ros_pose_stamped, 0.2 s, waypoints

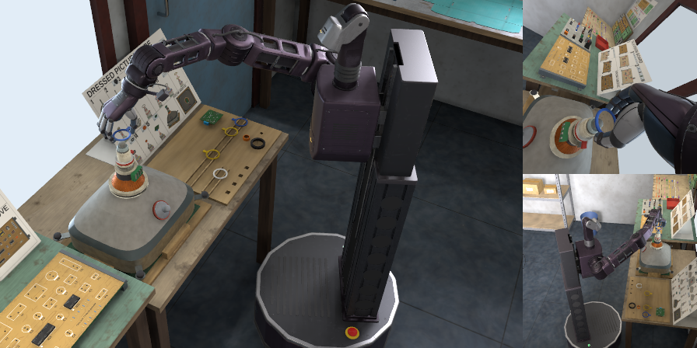R 610 157 1065, 3 -1 -100, 79 61 1, 41, tips 12 11 104, 17 64 105, 3 65 106, -10 68 102, -23 61 92. Base. Camera 255 1304 2067, 0 -72 -70, -100 -3 3
pose: {position: {x: 0.6102, y: 0.1567, z: 1.0646}, orientation: {x: 0.443, y: 0.896, z: 0.000, w: 0.014}}
gripper: {position: 0.0411}
thumb: {thumb_x: 0.0121, thumb_y: 0.0108, thumb_z: 0.1041}
index: {index_x: 0.0172, index_y: 0.0642, index_z: 0.1050}
middle: {middle_x: 0.0029, middle_y: 0.0648, middle_z: 0.1055}
ring: {ring_x: -0.0105, ring_y: 0.0682, ring_z: 0.1021}
little: {little_x: -0.0234, little_y: 0.0606, little_z: 0.0919}
base: {forward: 0.0000, left: 0.0000, turn_left: 0.000}

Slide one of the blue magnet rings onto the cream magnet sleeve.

pose: {position: {x: 0.6127, y: 0.1587, z: 1.0546}, orientation: {x: 0.446, y: 0.895, z: 0.002, w: 0.017}}
gripper: {position: 0.0265}
thumb: {thumb_x: 0.0120, thumb_y: 0.0158, thumb_z: 0.1037}
index: {index_x: 0.0176, index_y: 0.0620, index_z: 0.1050}
middle: {middle_x: 0.0030, middle_y: 0.0628, middle_z: 0.1052}
ring: {ring_x: -0.0105, ring_y: 0.0680, ring_z: 0.1020}
little: {little_x: -0.0234, little_y: 0.0604, little_z: 0.0919}
base: {forward: 0.0001, left: 0.0000, turn_left: 0.000}
